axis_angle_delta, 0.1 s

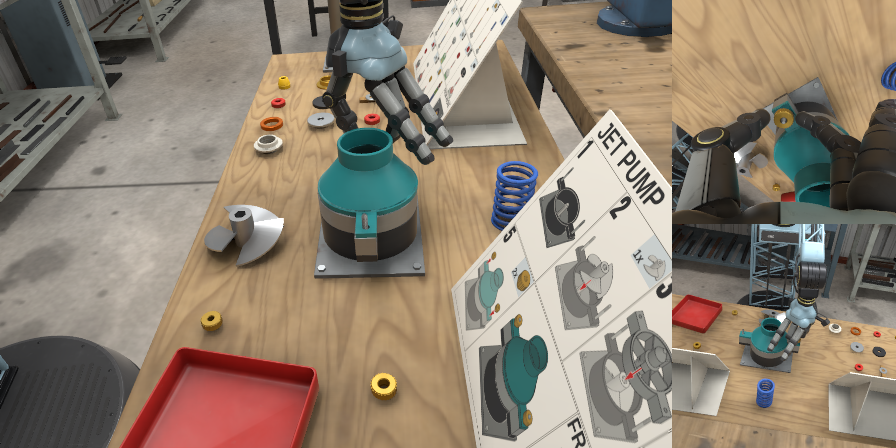R 863 35 121, -1 0 -100, 73 -69 -1, 34, tips 0 -31 175, 30 121 161, 0 26 177, -30 123 158. Base. Camera 775 -712 536, 2 78 -62, 99 -10 -9

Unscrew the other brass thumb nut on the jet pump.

position: 0.0 0.0 0.1; rotation: 0.04 -1.00 -0.03 0.1; gripper: 3.6; thumb: 0.0 0.0 0.0; index: 0.0 0.5 -0.4; middle: 0.0 0.3 0.1; ring: 0.0 0.1 -0.1
base: 0.0 0.0 0.0
